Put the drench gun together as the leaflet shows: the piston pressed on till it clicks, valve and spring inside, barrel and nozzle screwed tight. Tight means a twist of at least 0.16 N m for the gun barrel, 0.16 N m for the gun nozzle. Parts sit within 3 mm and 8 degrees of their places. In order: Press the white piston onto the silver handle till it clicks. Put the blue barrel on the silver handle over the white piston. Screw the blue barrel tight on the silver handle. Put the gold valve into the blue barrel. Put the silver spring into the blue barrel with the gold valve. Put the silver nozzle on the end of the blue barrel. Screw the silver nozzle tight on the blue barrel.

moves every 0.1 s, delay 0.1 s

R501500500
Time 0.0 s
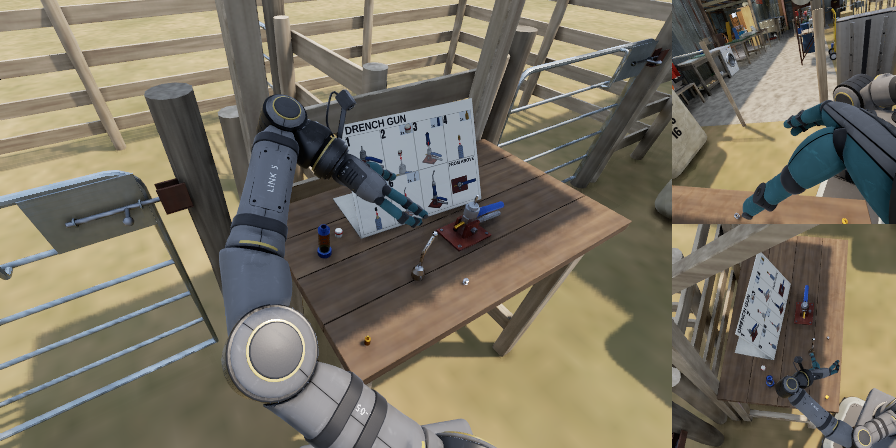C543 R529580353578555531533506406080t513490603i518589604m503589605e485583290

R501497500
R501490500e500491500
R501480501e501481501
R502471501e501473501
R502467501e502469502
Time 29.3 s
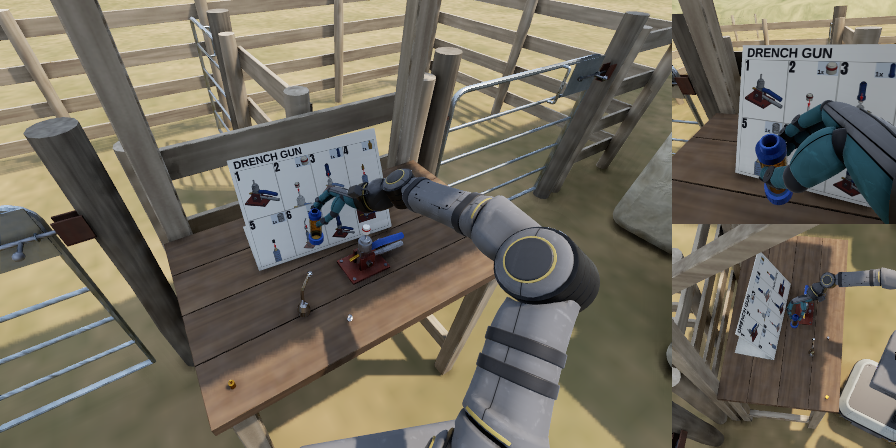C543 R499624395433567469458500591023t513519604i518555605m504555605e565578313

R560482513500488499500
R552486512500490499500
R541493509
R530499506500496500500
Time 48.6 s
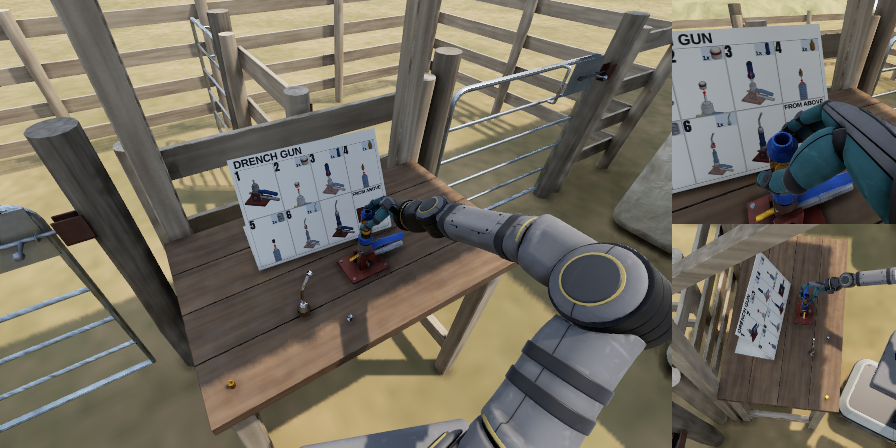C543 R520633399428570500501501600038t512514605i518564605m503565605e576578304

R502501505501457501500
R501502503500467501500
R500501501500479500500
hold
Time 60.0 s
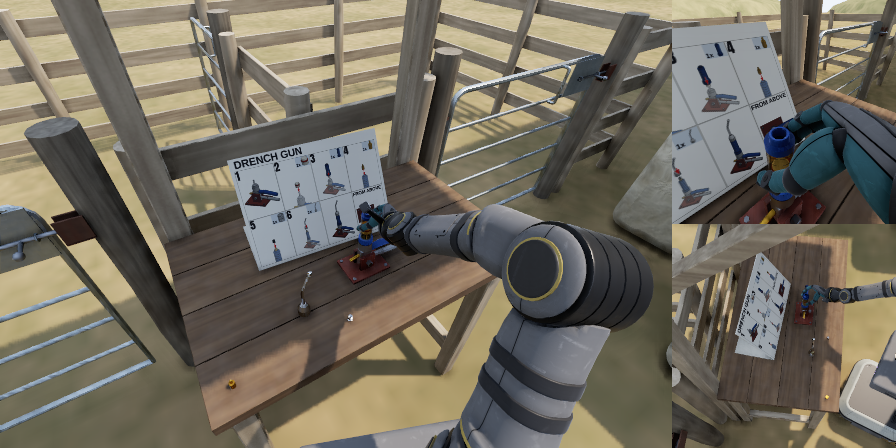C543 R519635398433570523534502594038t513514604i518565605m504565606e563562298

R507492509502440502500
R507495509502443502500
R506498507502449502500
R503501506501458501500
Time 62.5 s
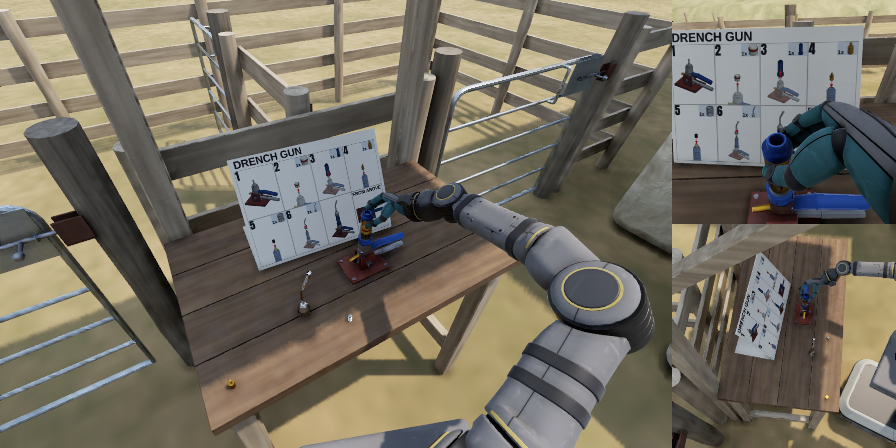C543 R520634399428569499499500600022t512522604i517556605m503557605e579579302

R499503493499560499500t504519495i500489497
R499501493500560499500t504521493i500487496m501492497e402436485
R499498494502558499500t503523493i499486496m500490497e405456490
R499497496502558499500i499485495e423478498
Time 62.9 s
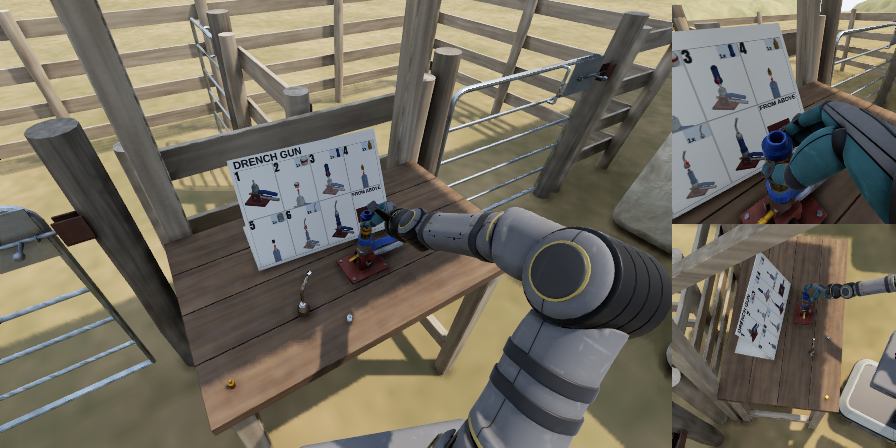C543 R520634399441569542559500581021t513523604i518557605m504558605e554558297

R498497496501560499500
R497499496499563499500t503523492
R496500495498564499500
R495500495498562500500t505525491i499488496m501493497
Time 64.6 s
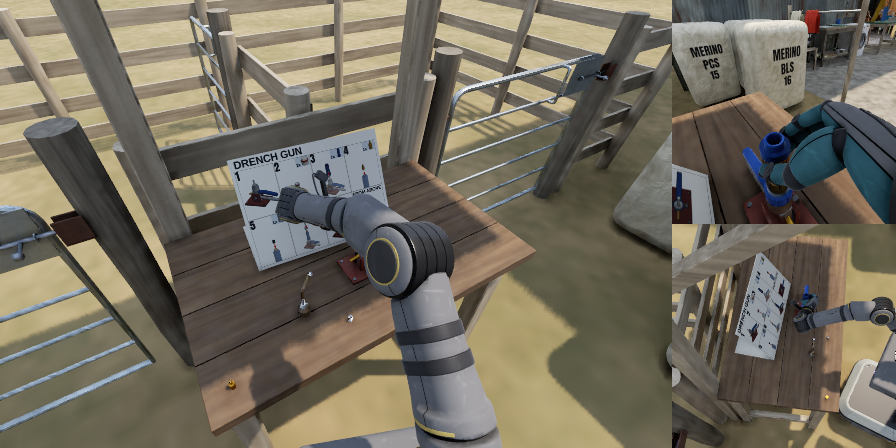C543 R521635398531569565590499457022t515521605i518555605m504556605e525577318

R501498497500492500500t500499500i500501500m500501500
R502498498500486500500t500499500i500501500m500501500
R503498498500477501500t500499500i500502500m500502500
R504499499500468501500t499499500i500502500m500503500
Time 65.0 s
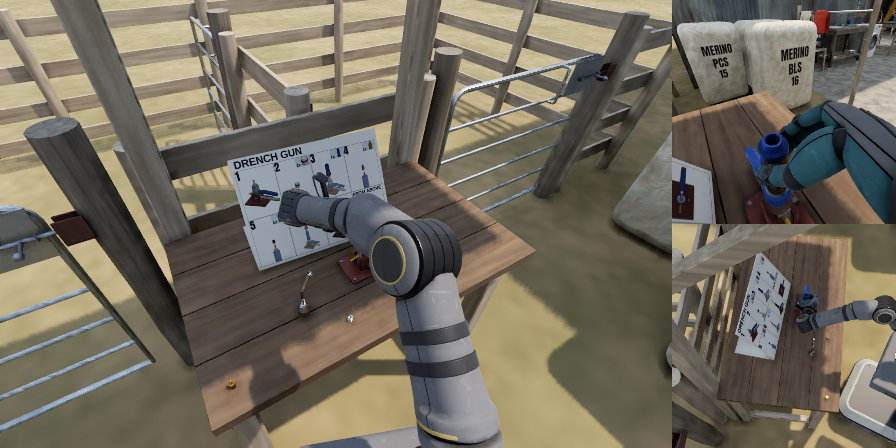C543 R521634398524569568595499468026t515518605i518557605m504557605e528573315

R505499500500457501500t499496499i500505500m500505500
R506499501500448500500t498494499i500507500m500506500
R506499501500441500500t498496499i500505500
R506500501499437500500m500503500
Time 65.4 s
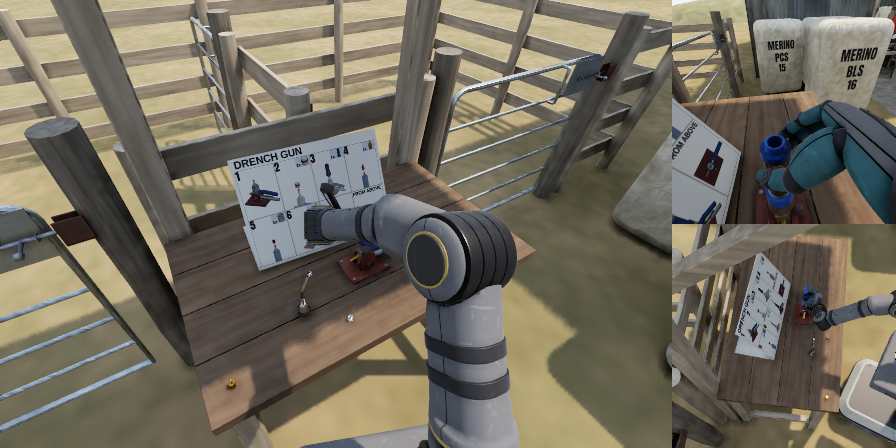C543 R521634399481568571596499527038t513513604i518564605m504563605e536560304

R505501500499439500500t499500500i500501500e532482467
R504503500498442500500e545495481
R503505500497445500500e566511494
R503504501497445500500t500501500
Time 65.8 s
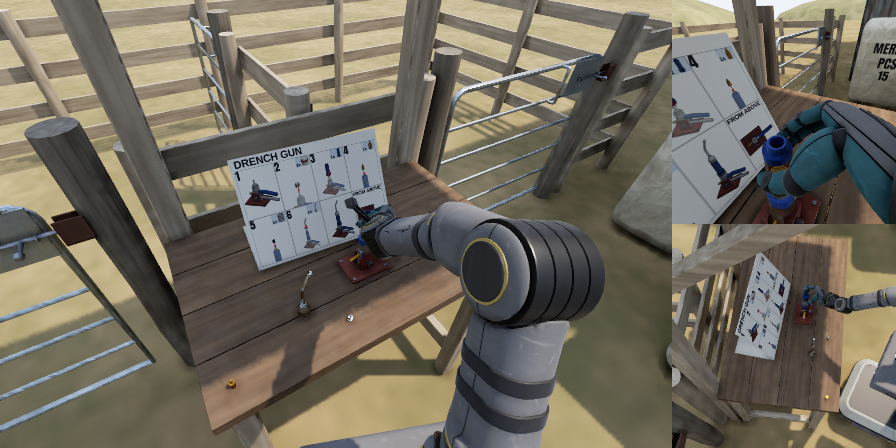C543 R520635399447569549567499574038t513513604i518564605m504564605e549557297

R504499504498443500500
R505494507500441501500
R507493509502440501500
R507495508502443502500
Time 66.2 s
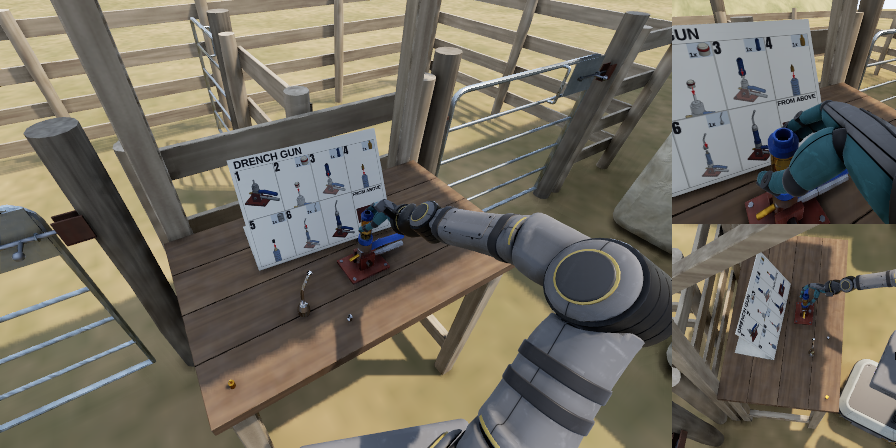C543 R519634399429570506510502599038t513514604i518564605m503564605e575574301

R506499507501449502500
R503501505500459501500
R501501503500469501500
R500501501500481501500
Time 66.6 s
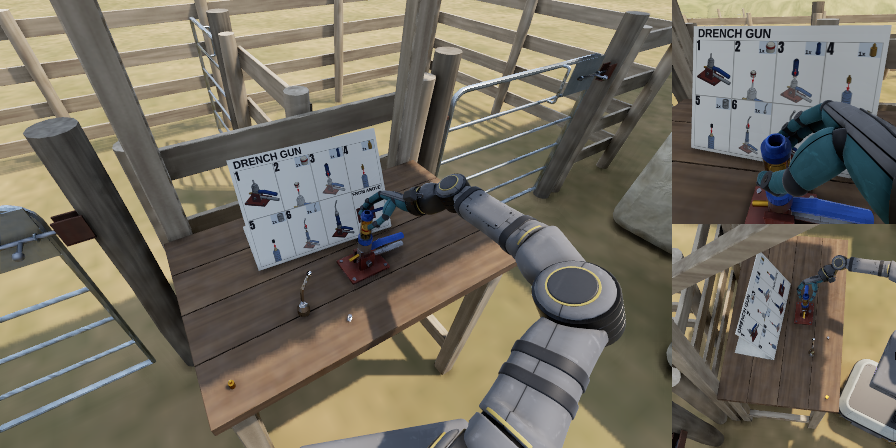C543 R521634399434570472461501592038t513514604i518564605m503564605e577592313

hold
hold
R500499500500499500500
hold
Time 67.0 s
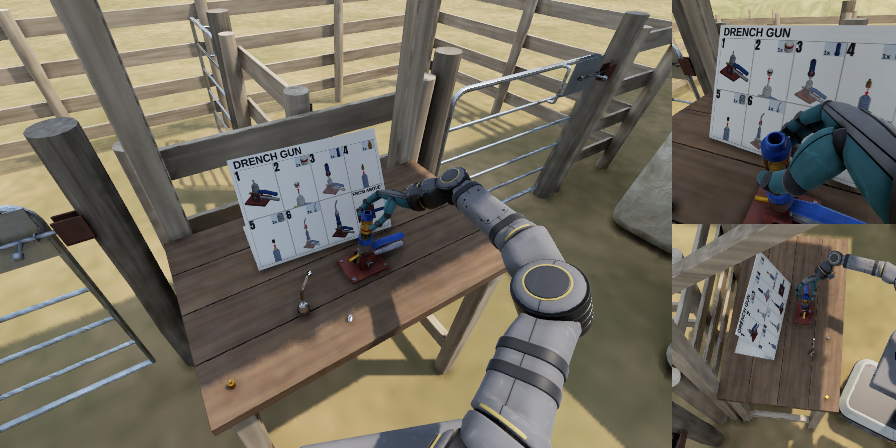C543 R521634399436569466454500589038t513514604i518564605m503564605e575595316

hold
R500500500
Rt500504500i500495500m500496500
R500500501500501500500
R500500501500502500500t500504500i500495500m500496500
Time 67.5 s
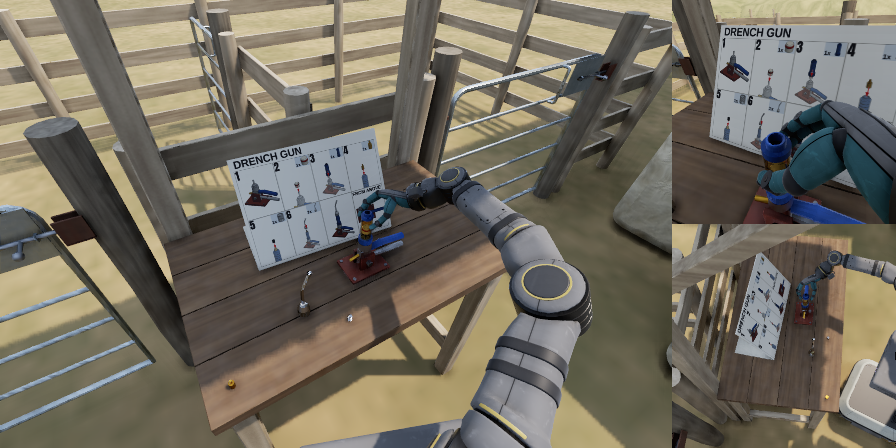C543 R521634399436569466454500589032t513516604i518561605m504562605e575595316

Rt500504500i500495500m500496500
R501500500500502500500i500495500m500496500
Rt500503500i500495500m500496500
R501500500500502500500t500503500i499500500m500496500
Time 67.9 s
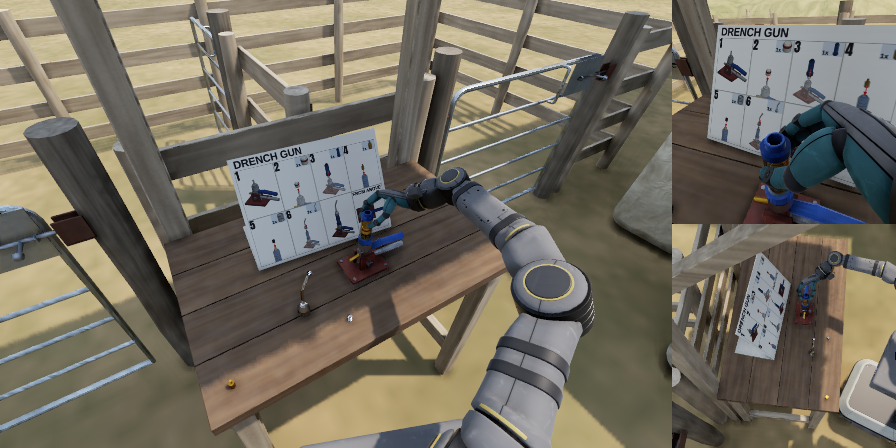C543 R521634399436569468455500590025t513519604i518557606m504558605e576594315

R500499500500503500500i499497499m500499500
R501499499500508500500t501512497i499491497m500497499
R501499498500515500500t501521493i499485495m500494497
R501499497500526500500t502523493i499484495m500493497
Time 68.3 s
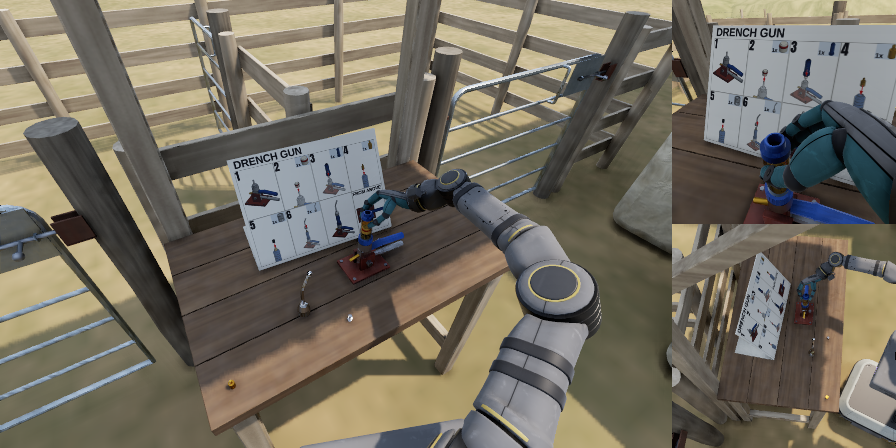C543 R521634399434569472462500592022t513521604i518556605m503557605e578592313

R502499496500538500500t502523492i500483494m500492497
R501499495500550500500i500484495
R500501493500559500500
R500502492500559500500
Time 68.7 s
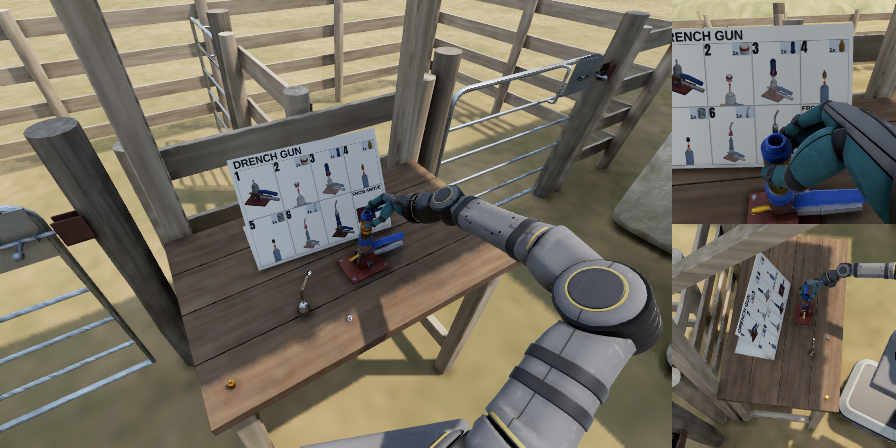C543 R520634399428569505508501600021t512521604i518554605m503556605e577576301

R500502493501556499500e414432482
R500500494501552499500e407449489
R499498496501551499500e413467493
R499497496501552499500
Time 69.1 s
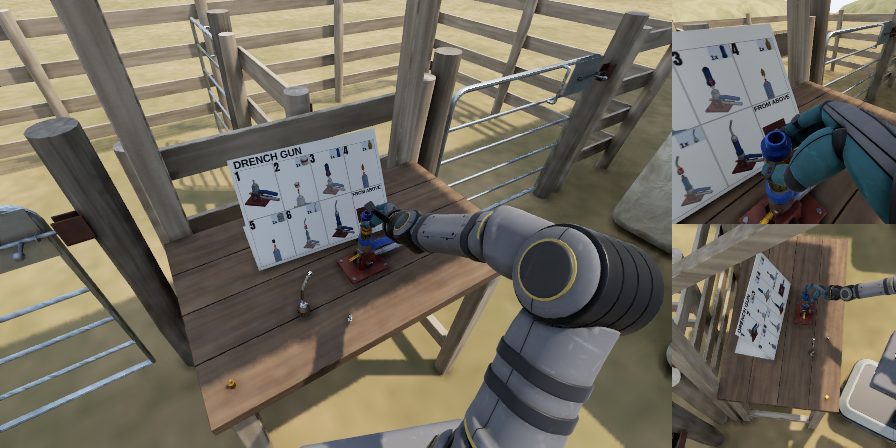C543 R521635399443569545562500578021t513522604i519555605m503557605e552557297

R498498497501554499500
R497498497500560499500
R496499496499564500500
R495500496498564500500
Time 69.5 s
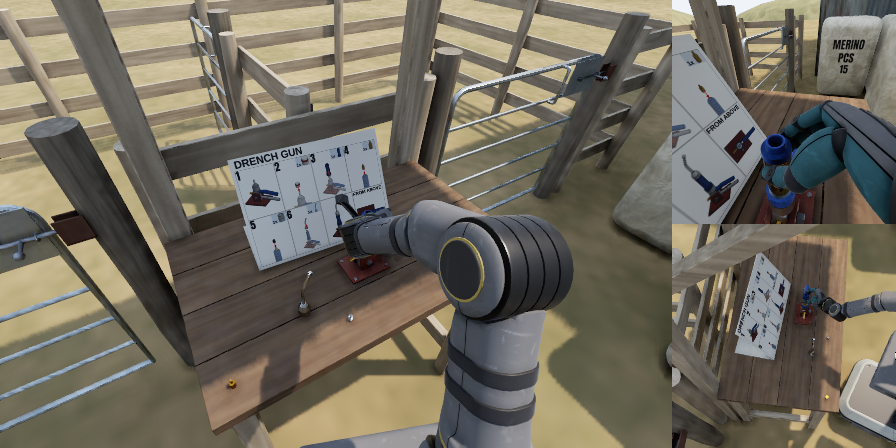C543 R521634399480568571596500527021t511520604i518553605m503555604e537559302

R494500496498558500500t505525492i499487495
R494500497499547500500
R496500497500535500500
R497500498500521500500
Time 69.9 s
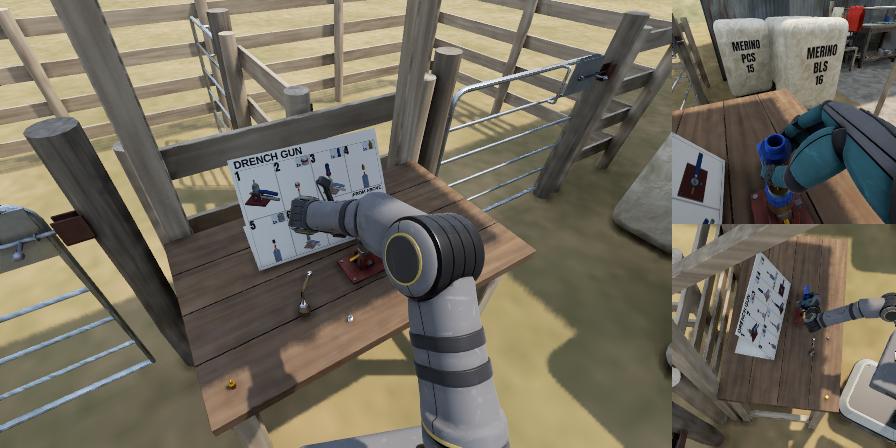C543 R521635398521569569596500471021t513521604i518554605m503556604e528571314

hold
hold
R500499498
hold
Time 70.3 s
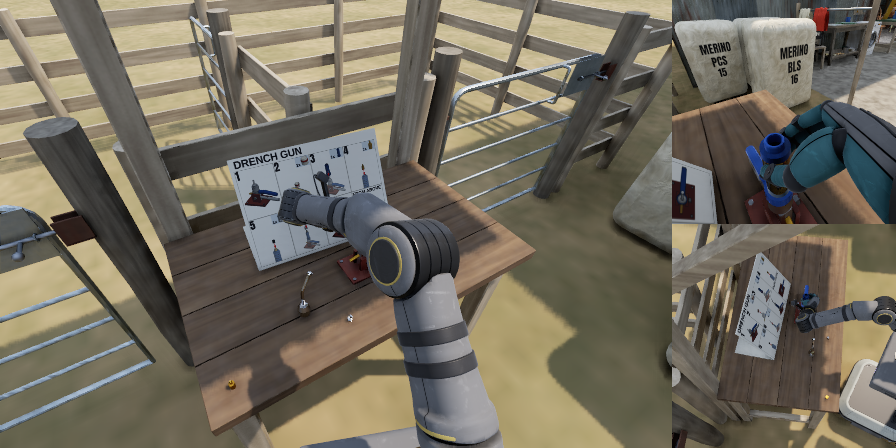C543 R521635398527569567592500462022t514520604i518554605m503555604e525575316

Rt502522493m500495498
Rt501510498i499494498m500498499
R500499498500499500500t500499500i500501500m500501500
R500499498500495500500
R501499498500489500500t500499500i500502500m500502500
R502499499500480500500t500499500i500502500m500503500
R503499500500471500500t500497500i500504500m500504500
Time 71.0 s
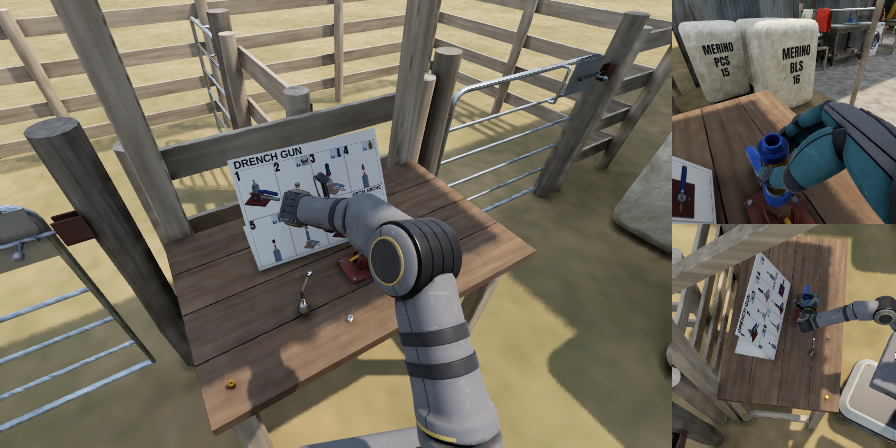C543 R521635398524569568595500467026t514518605i518557605m503557604e527572314

R505499501500461500500t499494500i500508500m500507501
R506499501500452500500t499496500
R507499501500445500500t499498500i500504500
R506499501499440500500
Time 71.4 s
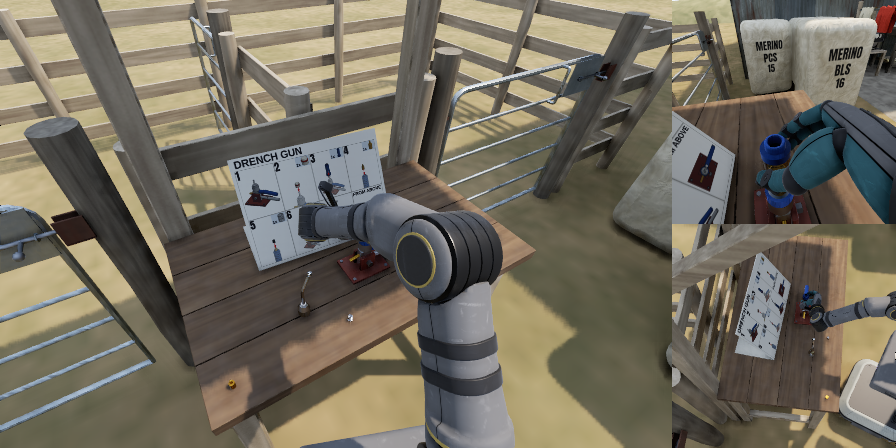C543 R521634399494568573600499509038t513513605i518564606m503564605e535561304

R505500501499441500500t499501500e530480468
R504502500498444500500e539492481
R503504500497448500500e556505493
R503505501497448500500
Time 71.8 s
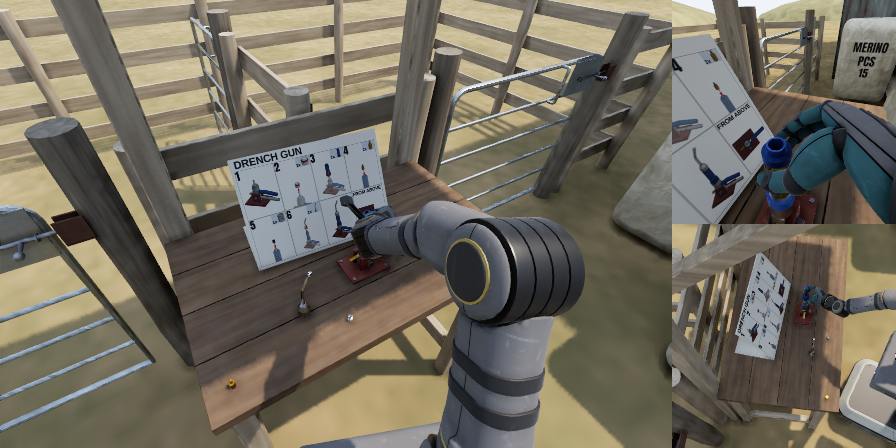C543 R521634399453569555575499566038t513514605i518564606m503565605e546556296

R503502503498448500500
R505496505500449501500
R506493507502452501500
R507493507502459501500
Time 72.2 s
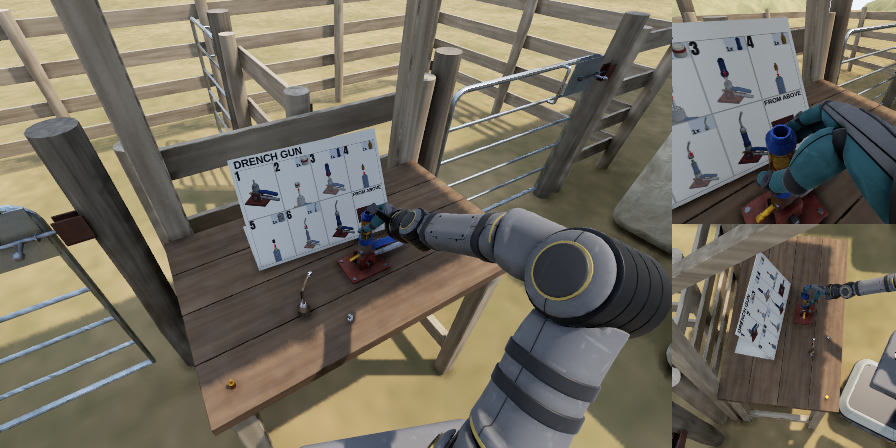C543 R520636398432571519528502596038t512514605i518564606m503565605e573570299

R505496506502466501500
R504498504501477501500
hold
R501500501500495501500
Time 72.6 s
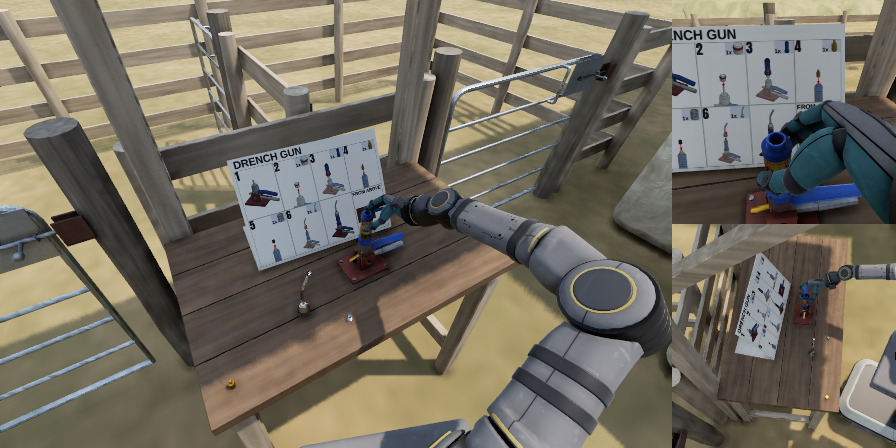C543 R521635399429570495493500600038t512514605i518564606m503565605e581582304

hold
hold
hold
R500499501t500504500i500496500m500496500
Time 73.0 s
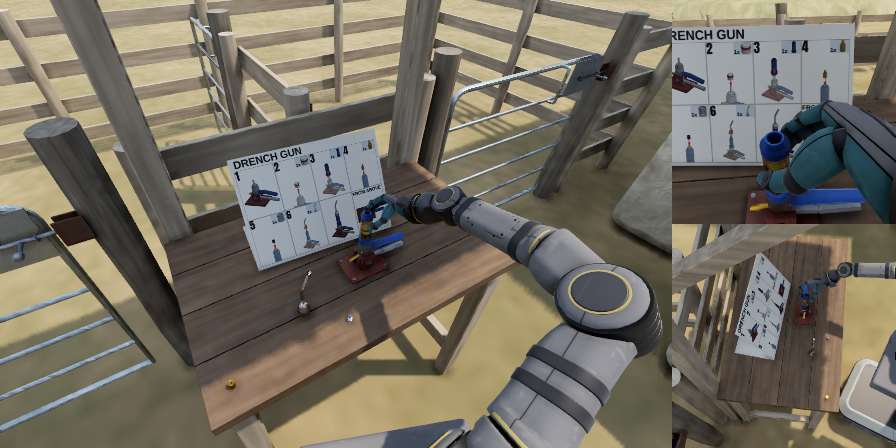C543 R521635399429570493490500600038t512514605i518564606m503565605e581583304

R500499501500501500500t500505500i500494500m500495500
Rt500505500m500494500
R500499500500502500500t500505500i500494500m500494500
Rt500504500i500494500m500494500
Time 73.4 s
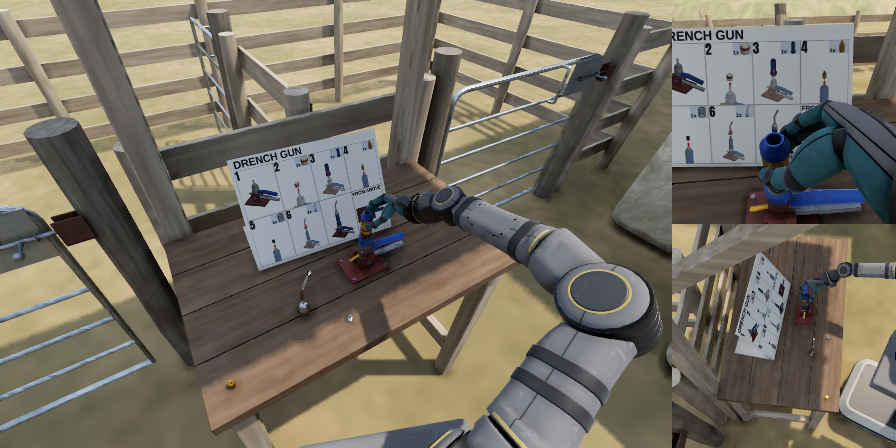C543 R521634399429570494491500600027t513519605i518558606m503559606e581583304

R500500500500502500500t500504500i500496500m500494500
R500500500t501506499i499495499m500497499
R500500499500502500500t502518495i499488496m501494497
R500500499500507500500t503529488i499481492m501490495
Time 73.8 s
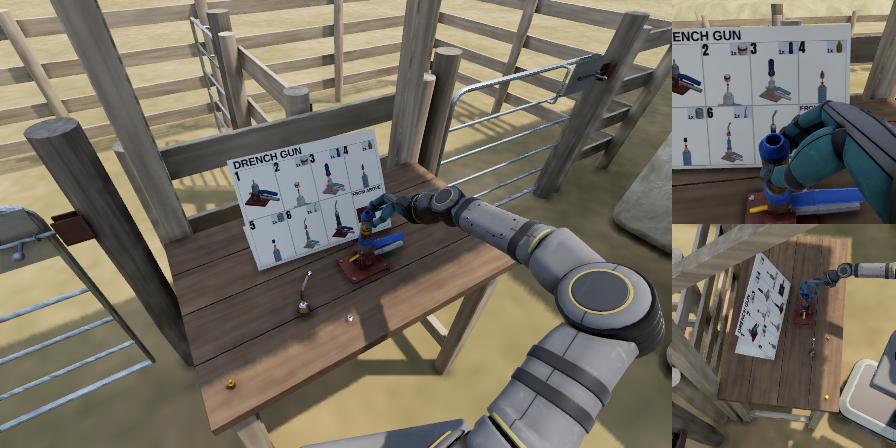C543 R521634399429570495493500600023t513521605i518556606m503557606e581582304

R500500498500514500500t503531487i499479492m501489495
R500499497500525500500t503531487i499478491m500487495
R500500496500535500500
R499501495500542500500t504531487i498479492
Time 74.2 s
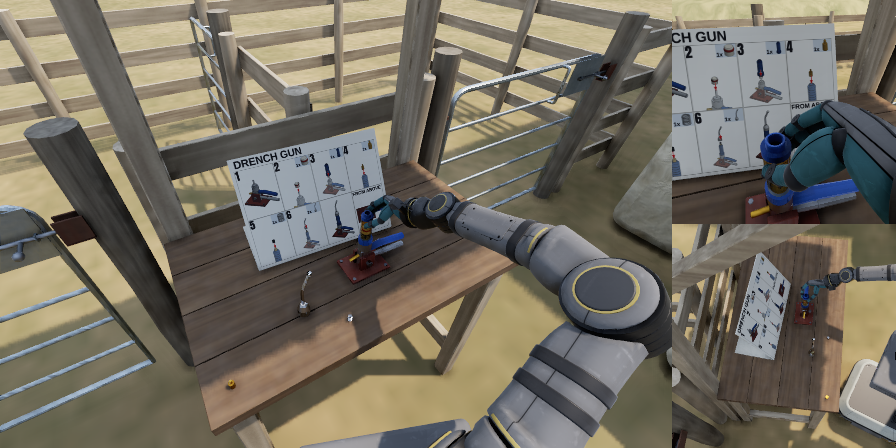C543 R521635399430570514520501598021t512522604i520554605m503556605e576574300

R498501495500547500500
R498500495500549500500e408451490
R499498496501550500500e414467492
R499498496501549500500e432484497
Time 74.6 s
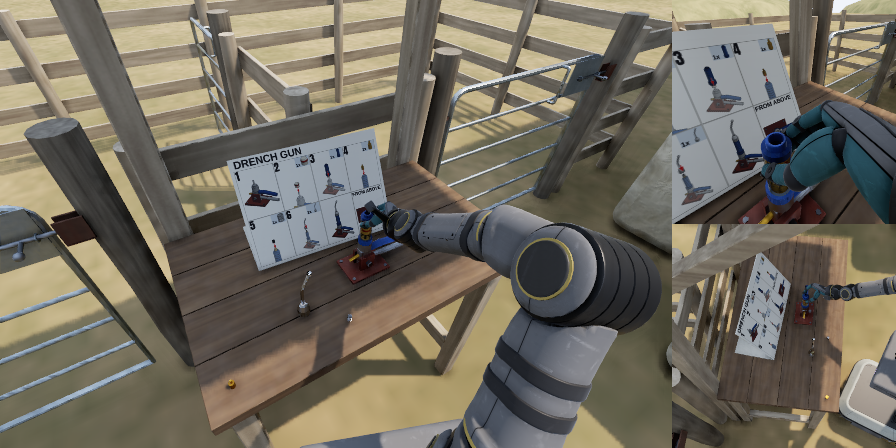C543 R521635399443569544561500579021t512522604i516555605m503556605e551557297

R499499496500546499500
R499499496499542499500
R499500496498539500500
R499500496498537500500
